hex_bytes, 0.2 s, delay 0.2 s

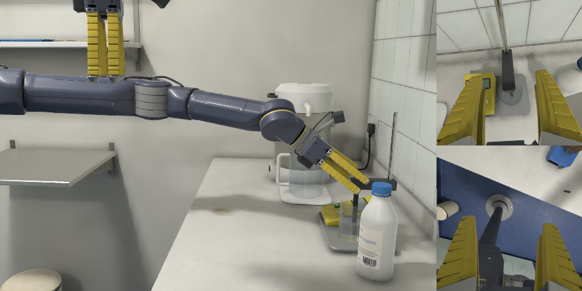R -183 47 719, 0 100 0, 15 0 -99, 110. L 333 300 973, 81 59 -7, -9 0 -100, 92. Camera 468, 0 22 98, 100 0 0

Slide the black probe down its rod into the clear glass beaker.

80080080080080080000280180065D800800800000
